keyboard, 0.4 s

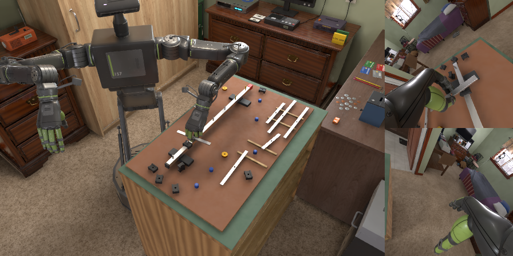R -477 763 748, 0 100 0, 14 0 -99, 96, tips 15 -12 123, 21 106 124, 4 106 125, -13 107 122, -28 104 102. L -20 954 922, 1 100 -1, 51 0 86, 9, tips 15 -33 124, 23 -57 126, 7 -57 126, -10 -43 56, -22 -42 51. Base. Camera 1926, -2 70 72, 100 3 0

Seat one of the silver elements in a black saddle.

L> a25 r2 w4 e6 x9
